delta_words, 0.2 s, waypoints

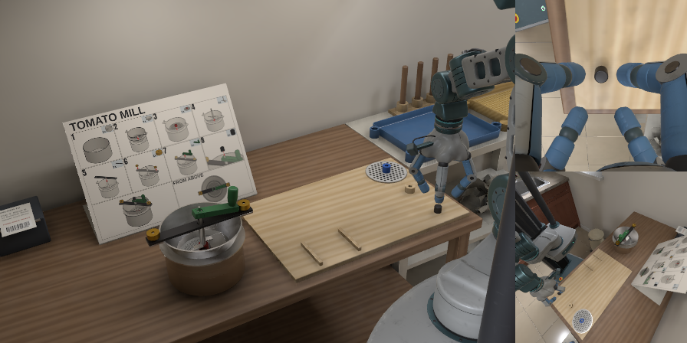R 386 782 1169, 0 100 0, 33 0 95, 49, tips 0 -34 158, 34 0 157, 0 34 157, -34 0 158. Camera 861, -3 52 85, 100 6 0

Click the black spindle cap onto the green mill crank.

R down 2 tipaway 0 open 1t500500500i500500500m500500500r500500500
